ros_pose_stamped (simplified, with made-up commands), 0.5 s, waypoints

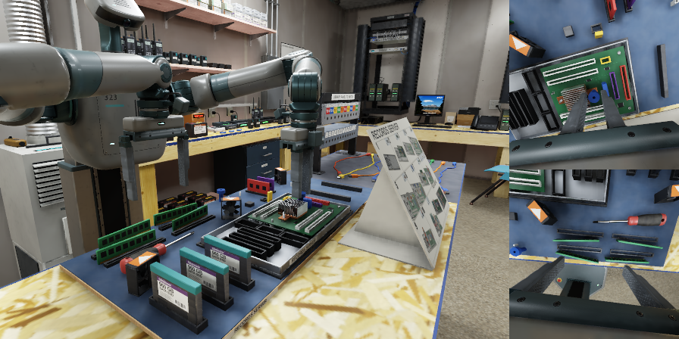R 390 -88 110, 0 0 -100, 0 -100 0, 128. L 619 177 80, 0 0 -100, 6 100 0, 31. Camera 993 -475 325, -61 75 -24, 78 63 0
right_pose: {position: {x: 0.3902, y: -0.0881, z: 0.1099}, orientation: {x: 1.000, y: 0.000, z: -0.001, w: 0.001}}
right_gripper: {position: 0.1280}
left_pose: {position: {x: 0.6188, y: 0.1773, z: 0.0804}, orientation: {x: 0.028, y: 1.000, z: 0.001, w: 0.002}}
left_gripper: {position: 0.0309}

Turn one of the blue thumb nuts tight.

right_pose: {position: {x: 0.3901, y: -0.0881, z: 0.1097}, orientation: {x: 1.000, y: 0.000, z: -0.001, w: 0.001}}
left_pose: {position: {x: 0.6186, y: 0.1774, z: 0.0777}, orientation: {x: -0.554, y: 0.832, z: 0.000, w: 0.000}}
